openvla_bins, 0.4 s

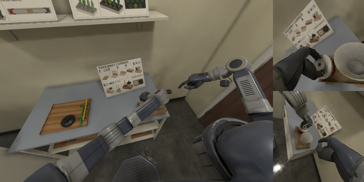R 344 -8 587, 0 66 75, -85 -40 36, 0, tips 33 78 95, 29 110 122, 6 40 64, -10 37 59, -22 37 55. L 76 84 703, -5 64 76, 49 68 -55, 40, tips 15 -19 124, 24 -74 125, 7 -75 126, -10 -43 57, -22 -41 52. Base. Camera 719, 0 -66 -75

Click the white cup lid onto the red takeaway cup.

128 128 128 128 128 128 0 128 128 128 128 128 128 128 128 128 128 128 128 128 128 128 128 134 135 128 128 128 68 128 127 128 128 128 128 128 128 128 128 128 128 128 128 128 128 128 128
